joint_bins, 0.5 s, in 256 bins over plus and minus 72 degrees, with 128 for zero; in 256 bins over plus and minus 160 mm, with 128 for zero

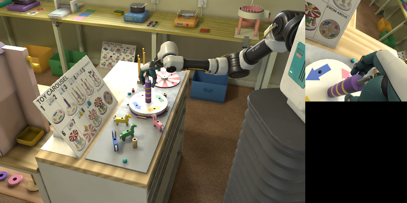R joints 6 40 94 13 -73 46, 456 -515 949, 0 -1 -100, 75 -66 0, 36, tips 15 21 124, 24 72 125, 6 72 125, -10 40 66, -22 39 60. Torso joints 449. Base. Camera 560 622 1652, -9 -81 -58, -99 11 0

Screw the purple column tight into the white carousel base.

126 151 118 206 152 32 97 128 128 128 128 128 128 128 128 128 128 128 128 128 128 128 128 128 128 128
